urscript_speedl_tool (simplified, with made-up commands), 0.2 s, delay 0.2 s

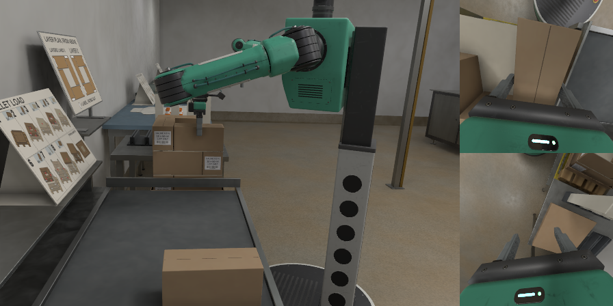R 39 155 2015, -2 100 1, -80 -1 -60, 75. L -115 304 1490, 0 100 0, 10 0 -99, 91. Base. Camera 1267, 1 26 97, 100 -4 0

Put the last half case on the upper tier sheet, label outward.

right: speedl(in_tool([0.000, 0.000, 0.000, 0.00, 0.00, 0.00]), a=5)
right: rq_move(81)
left: speedl(in_tool([-0.001, 0.001, -0.035, 0.00, 0.00, 0.00]), a=5)
left: rq_move(25)
set_base([0.000, 0.000, 0.00])
